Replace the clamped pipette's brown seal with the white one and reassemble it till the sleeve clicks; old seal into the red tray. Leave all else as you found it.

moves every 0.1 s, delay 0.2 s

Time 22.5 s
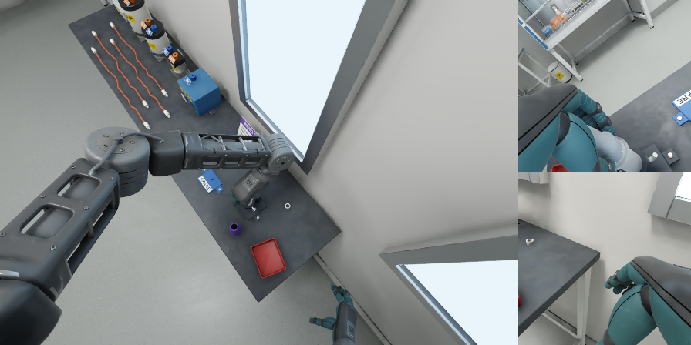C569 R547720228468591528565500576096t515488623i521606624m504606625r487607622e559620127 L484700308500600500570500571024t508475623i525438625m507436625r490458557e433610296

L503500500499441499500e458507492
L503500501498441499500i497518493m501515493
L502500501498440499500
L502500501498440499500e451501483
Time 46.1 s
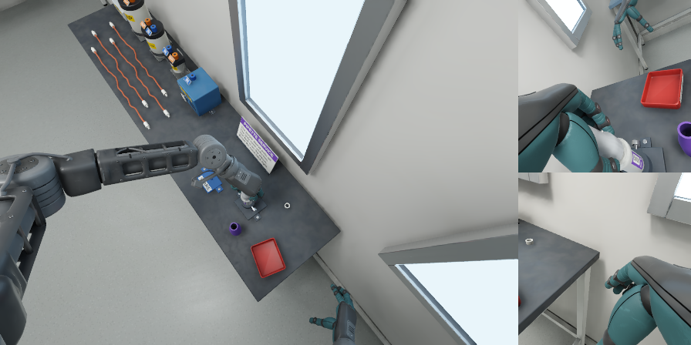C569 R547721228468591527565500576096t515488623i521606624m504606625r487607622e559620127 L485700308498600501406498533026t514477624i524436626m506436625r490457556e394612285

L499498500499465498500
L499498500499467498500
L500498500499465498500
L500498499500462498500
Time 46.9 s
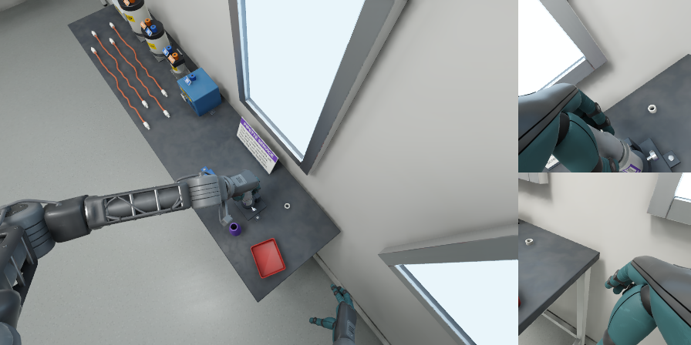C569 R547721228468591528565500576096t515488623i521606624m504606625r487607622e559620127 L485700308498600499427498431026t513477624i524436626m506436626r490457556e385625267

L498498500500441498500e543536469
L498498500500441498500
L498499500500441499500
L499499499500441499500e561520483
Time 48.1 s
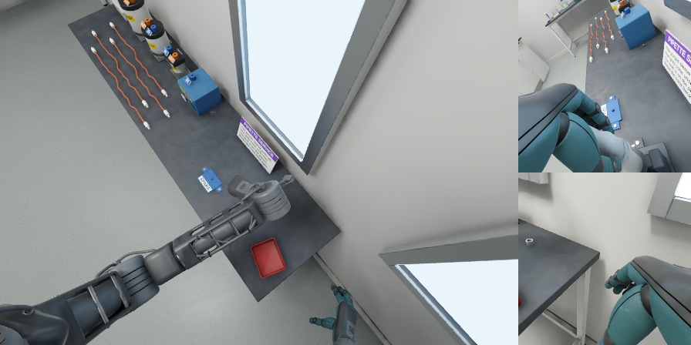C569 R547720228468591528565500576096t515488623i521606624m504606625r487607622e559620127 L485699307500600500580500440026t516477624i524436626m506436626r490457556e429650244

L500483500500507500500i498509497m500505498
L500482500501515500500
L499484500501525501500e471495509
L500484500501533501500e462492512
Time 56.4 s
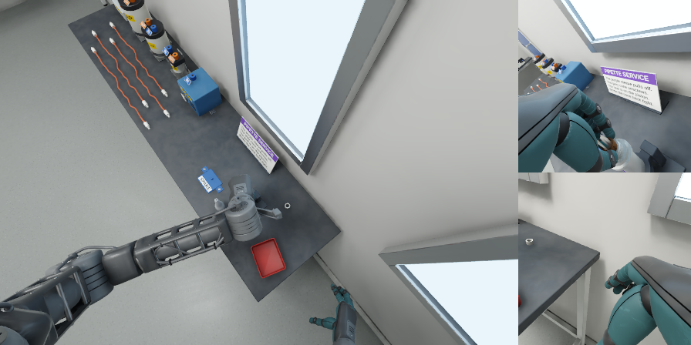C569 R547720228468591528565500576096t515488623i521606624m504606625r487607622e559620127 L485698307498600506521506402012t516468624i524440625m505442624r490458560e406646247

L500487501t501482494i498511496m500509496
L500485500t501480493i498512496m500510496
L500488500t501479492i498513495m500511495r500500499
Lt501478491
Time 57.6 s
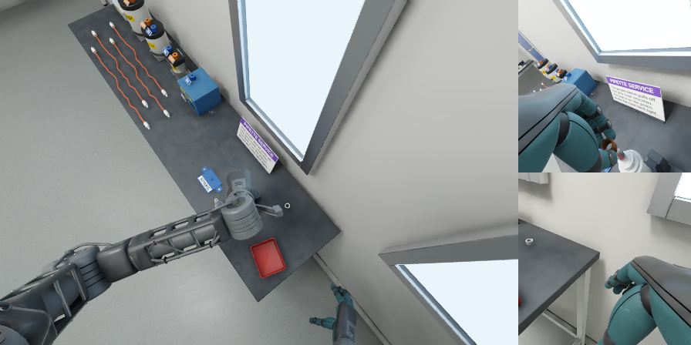C569 R547721228468591528565500576096t515488623i521606624m504606625r487607622e559620127 L486685306500600507519507402011t515468624i524442625m506443625r490457557e404645247

L516524463500511490500m500507497e484499482
L516532464499511490500t502485495i499508497e486499483
L517535463498511490500e489498484
L517536463498512490500e491499486
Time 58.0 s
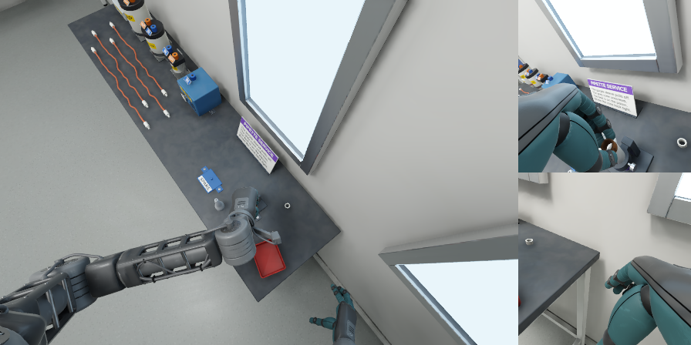C569 R547720228468591528565500576096t515488623i521606624m504606625r487607622e559620127 L492689292513599506506505400011t515468624i523442625m506443625r490457556e399645242

L516536464498512490500e494499488
L516537464497511490500e497500489
L517537465497511490500e501501491
L515539469497512491500
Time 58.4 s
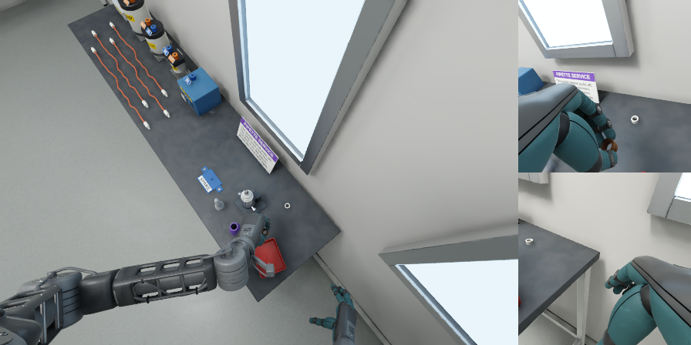C569 R547720228468591528565500576096t515488623i521606624m504606625r487607622e559620127 L500704276527596500489503401011t515468624i524442625m506443625r490457556e396644236

L512539475497511492500
L506526486497507494500
hold
hold
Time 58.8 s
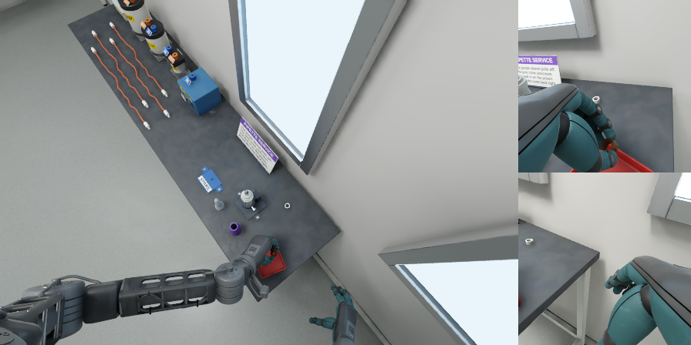C569 R547721228468591528565500576096t515488623i521606624m504606625r487607622e559620127 L507723261539591489472500404011t515468624i524442625m506443625r490457556e397646232

hold
hold
hold
L497515499
L495529498t502486496
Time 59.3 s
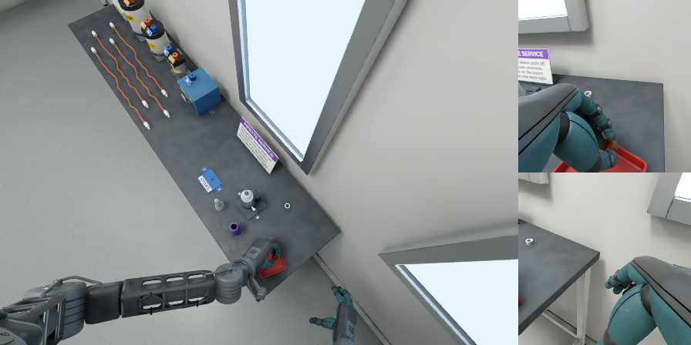C569 R547721228468591528565500576096t515488623i521606624m504606625r487607622e559620127 L507723261541590487471500404011t515468624i524442625m506443625r490457556e397645233

L497529497i498508498e509505495
L499520499t502489497i498506498m500505498e508504498
L500510501t501496499i499502499m500502499e505502499
Lt500501500i500499500m500499500
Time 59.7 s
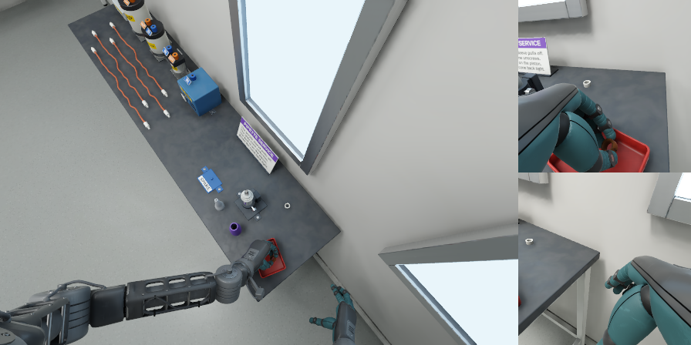C569 R547721228468591527565500576096t515488623i521606624m504606625r487607622e559620127 L506732260541590487471500404011t515468624i524442625m506443625r490457556e400647231

Lt500503500i501497500m500496500
Lt500504500i501495500m500494501
Lt500506500i500492500m500489501r500502504
Lt500503500m500488501r500503506
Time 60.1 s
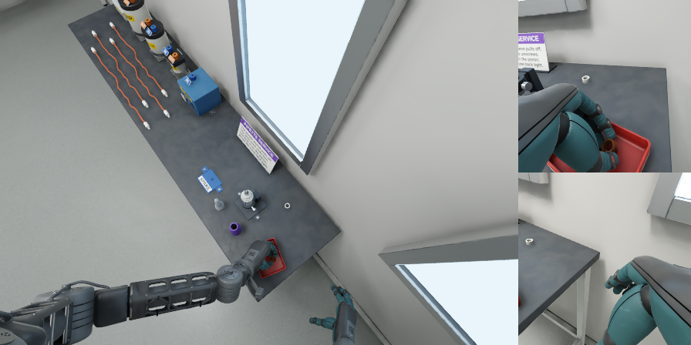C569 R547721228468591527565500576096t515488623i521606624m504606625r487607622e559620127 L506735260541590487471500404015t515471624i524440625m506442624r490457556e401647230

Lm500489500r500502508
hold
Lm500496501r500500504
hold
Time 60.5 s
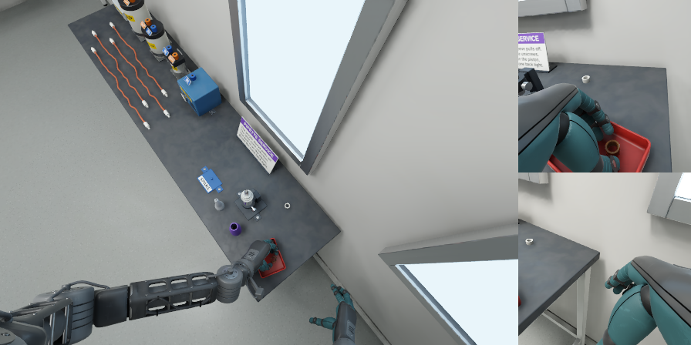C569 R547721228468591528565500576096t515488623i521606624m504606625r487607622e559620127 L505735260541590487471500404029t515475624i524432625m506430625r490460562e401647230

Lm500499501
Lm500500501
L500499500m500501501
L500488500m500502501
L501476503501499501500t500503500i500497500m500499500
L505477516502495505500m500500499
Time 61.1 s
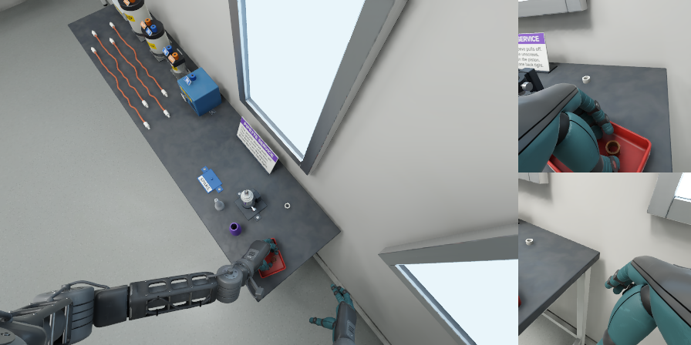C569 R547721228468591528565500576096t515488623i521606624m504606625r487607622e559620127 L505734260541591488471500404030t515475624i524432625m506428626r490460566e401647230

L511483530502490508500t500502500e518505510
L515486539502487510500e529508512
L514488541502486512500e535509511
L514490541502486512500e539509511
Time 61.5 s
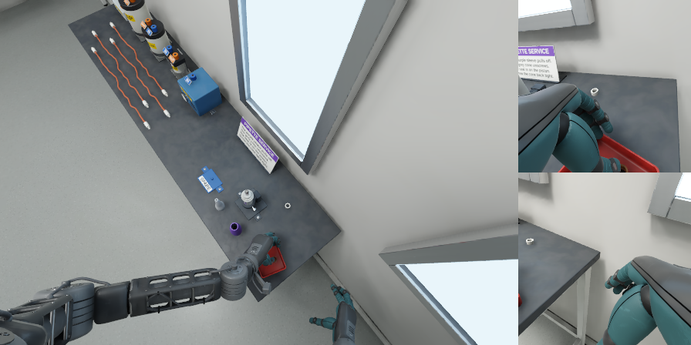C569 R547721228468591528565500576096t515488623i521606624m504606625r487607622e559620127 L508725269534594494481500402034t515478624i524429625m506429625r490460566e405648234

L516491541501486512500e543506513
L516494542501487512500
L515499542500487512500
L515504542499486512500
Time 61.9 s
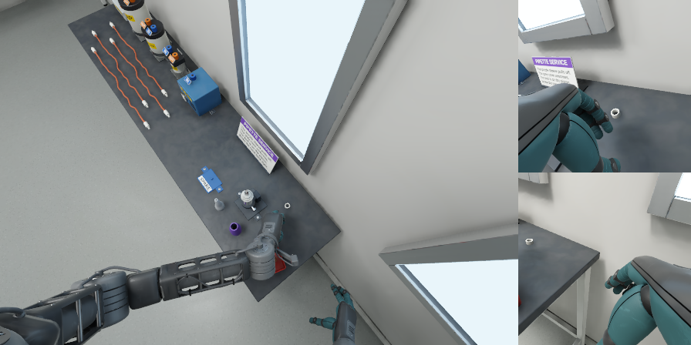C569 R547720228468591528565500576096t515488623i521606624m504606625r487607622e559620127 L513722285520598501499501400034t515478624i524429625m506429625r490460566e418651238

L515506539499487511500
L510504524500492507500
hold
hold
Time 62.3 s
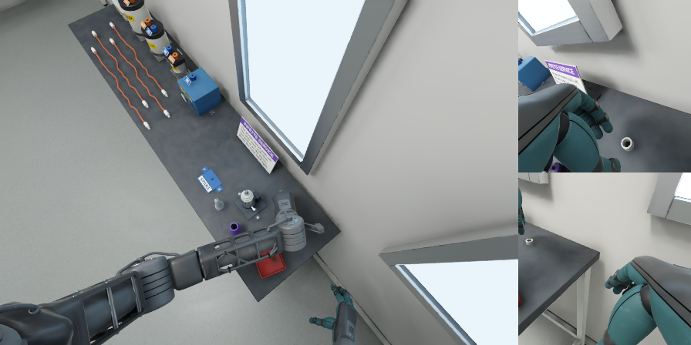C569 R547721228468591528565500576096t515488623i521606624m504606625r487607622e559620127 L519723303502600502518502402034t515478624i524429625m506429625r490460566e441649245

hold
L501500501
hold
L501509500e503497508
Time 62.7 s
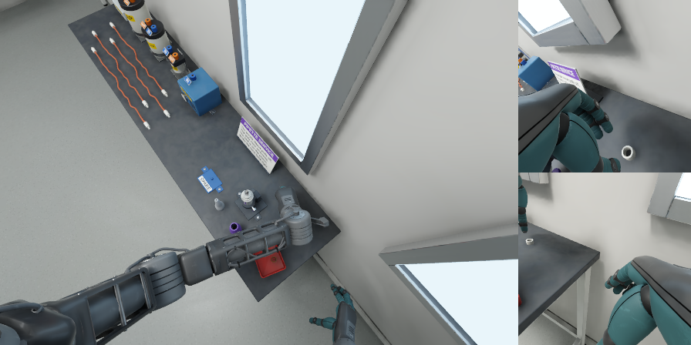C569 R547721228468591528565500576096t515488623i521606624m504606625r487607622e559620127 L519723305500600503521503402034t515478624i524429625m506429625r490460566e444648246

L505523502e511493516
L505531504e517491518
L504529503e518491514
L501520501e513493508
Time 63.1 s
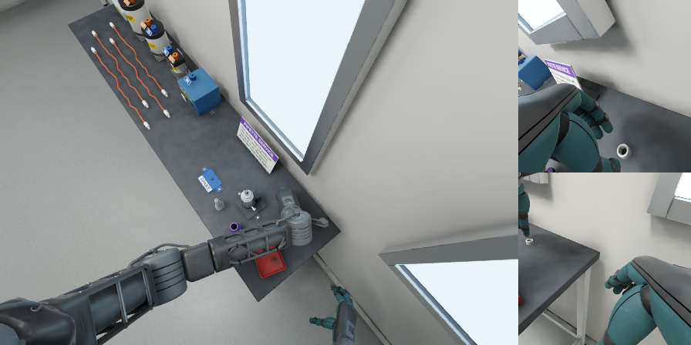C569 R547721228468591528565500576096t515488623i521606624m504606625r487607622e559620127 L520728306499600503521503402034t515478624i524429625m506429625r490460566e446647249

L501509500e506497503
hold
hold
Lt501495500i500505500m500504500
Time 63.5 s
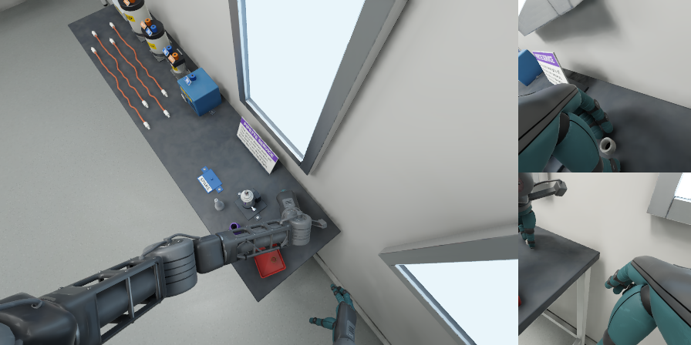C569 R547721228468591528565500576096t515488623i521606624m504606625r487607622e559620127 L521736307500600503521503402034t514478624i524429625m506429625r490460566e452644253

hold
Li500505500m500504500
Lt501495500i500505500m500504500
L498502501500500501500i500505500m500504500
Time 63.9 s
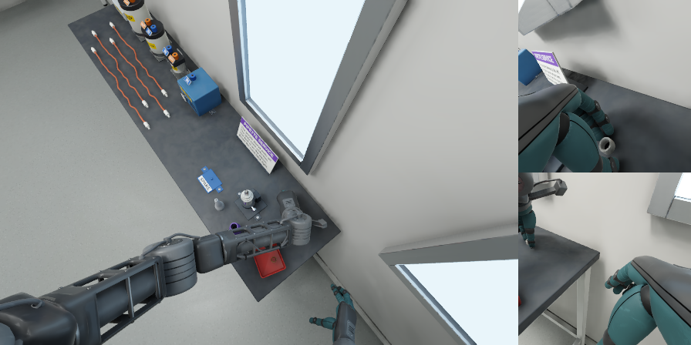C569 R547721228468591528565500576096t515488623i521606624m504606625r487607622e559620127 L521736306500600503521503402028t514475624i524433625m506432625r490460566e452644253

Lt501495500i500505500m500504500
Lt501495500i499505500m500504500
Lt500495500i499505500m500504500
Lt500494500i500505500m500505500
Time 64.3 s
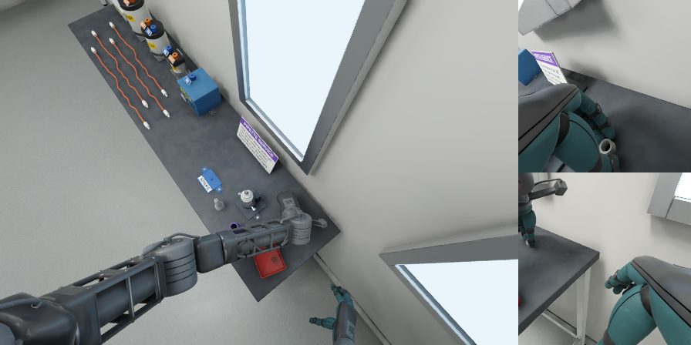C569 R547721228468591528565500576096t515488623i521606624m504606625r487607622e559620127 L521736307500600502521502402019t515472625i524440625m506438625r490460566e452644254

Lt500494500i500505500m500505500
L498502500t500499500i500506500m500499500
Lt501493498i499502499m500502499
Lt501488497i499503498m500504498r500499498
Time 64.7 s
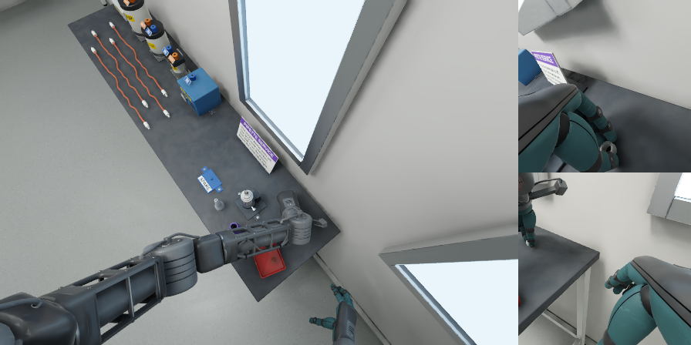C569 R547721228468591528565500576096t515488623i521606624m504606625r487607622e559620127 L521736307500600502521502402013t514471625i524445626m506441626r490460566e452644254

Lt502482495i499505497m499507497r500500497
Li499506497m499507497r500500497
Li498507498m499508497r500500497
Lr500500497
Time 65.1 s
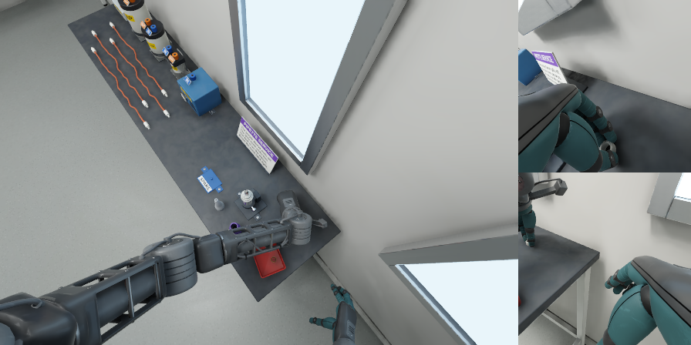C569 R547721228468591528565500576096t515488623i521606624m504606625r487607622e559620127 L521736307500600502521502402011t515469625i524445625m506441625r490460563e452644254

Lr500500497
Lt501484495r500499497
Lt500492498i499503499m500504499r500500499
Lt500499500i501500500m501500500r500500502
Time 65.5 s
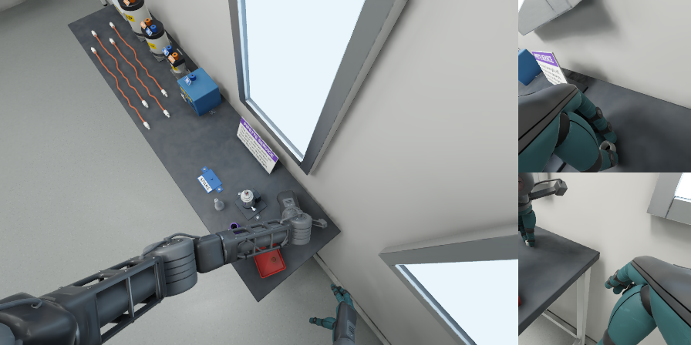C569 R547720228468591528565500576096t515488623i521606624m504606625r487607622e559620127 L521736307499600502521502402011t515469625i523446626m505441625r490460560e452644254

Lt500502500i500498500m500498500
Lt500504500i500496500m500496500
Lt500506499i500489499m499494499r500500502
Lt500507500i500489499m500494499r500500503
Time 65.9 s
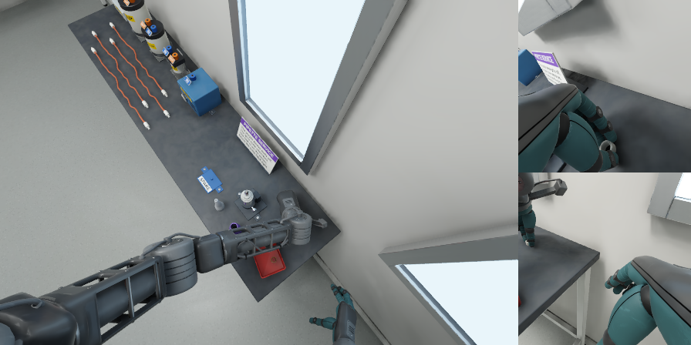C569 R547721228468591528565500576096t515488623i521606624m504606625r487607622e559620127 L521736307499600503521503402014t515470625i524444626m506439626r490459561e452644253

Li500493500m501498500r500500504
Li500499500
L499501498t499505500
L497500497t499505501i500501500r500500501
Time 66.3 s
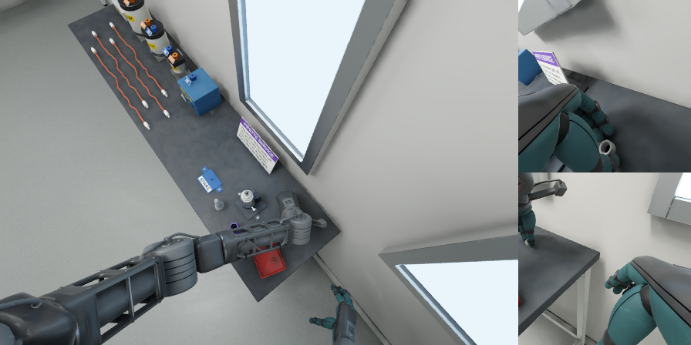C569 R547720228468591528565500576096t515488623i521606624m504606625r487607622e559620127 L521736307499600503521503402025t515473624i524433625m506433625r490460564e452644254

L497500496t500497501i500504500m500505500e494501503
Lt500496500i500504500e496500503
Lt500495500i500505500m500506500
Lt500494500i500505500m500506500
